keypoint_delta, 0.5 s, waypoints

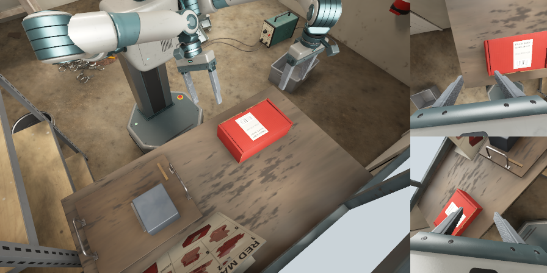R 9 617 523, 27 87 -42, -83 43 35, 90. L 332 606 610, 0 100 0, -84 0 -54, 90. Base. Camera 811, 0 86 51, 100 0 0

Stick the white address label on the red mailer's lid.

R499501499 L500500500 B500500500
